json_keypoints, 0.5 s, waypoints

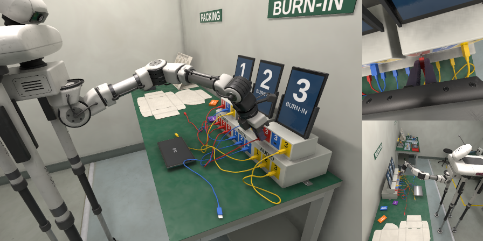R 881 -256 140, 45 1 -89, 0 -100 0, 11. Base. Camera 457 -784 546, 22 87 -45, 95 -29 -10
{"arm": {"points": [827.0, -256.7, 246.5, 881.4, -240.7, 139.6, 881.6, -271.4, 139.5]}, "base": [0.0, 0.0, 0.000]}

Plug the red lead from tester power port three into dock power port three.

{"arm": {"points": [835.0, -256.5, 246.1, 889.8, -245.7, 139.4, 889.9, -266.1, 139.4]}}
